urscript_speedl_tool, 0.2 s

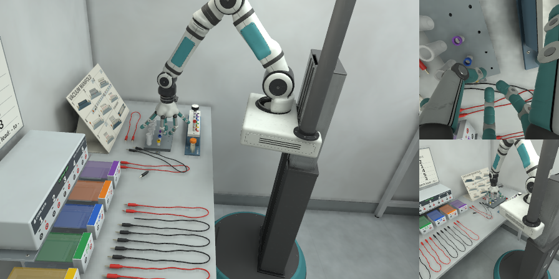R -129 747 1232, 1 100 0, 32 -1 -95, 25, tips 0 -20 147, 110 -36 132, 11 17 147, -12 17 146, -108 -35 134. Base. Camera 843, 5 53 84, 100 -9 0

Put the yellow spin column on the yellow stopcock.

speedl(in_tool([-0.134, 0.008, 0.108, 0.03, 0.00, 0.00]), a=5)
rq_move(216)
set_thumb([0.000, 0.000, 0.000])
set_index([0.000, 0.000, 0.000])
set_middle([0.000, 0.000, 0.000])
set_ring([0.000, 0.000, 0.000])
set_little([-0.005, -0.002, -0.004])
set_base([0.000, 0.000, 0.00])
